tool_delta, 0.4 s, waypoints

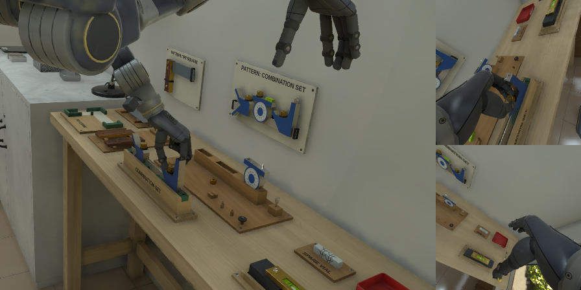R 151 93 680, 0 100 0, 83 0 56, 96, tips 15 -12 123, 21 106 124, 4 106 125, -13 107 122, -28 104 102. L -66 435 997, 0 100 1, -99 0 10, 10, tips 15 -35 124, 23 -60 125, 6 -59 125, -10 -41 57, -22 -41 52. Base. Camera 534, 4 34 94, 99 -12 0

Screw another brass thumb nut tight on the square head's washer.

R500500500500500500500 L500499499501501501490t500492497i499505498m500504499r500498499l500500500 B500500500
